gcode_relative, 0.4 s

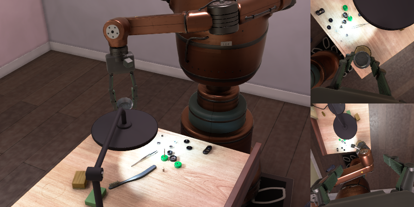R 587 -253 522, 0 0 -100, 0 -100 0, 138. L 611 -238 138, 19 11 -98, 50 -87 0, 57. Camera 1690 276 883, -79 -29 -53, -33 94 -3

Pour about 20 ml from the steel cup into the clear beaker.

T1 G91 G1 X-0.2 Y-0.3 Z0.1
T2 G91 G1 X4.0 Y3.1 Z-0.9 A-6.5 B11.1 C-0.7 S44.7
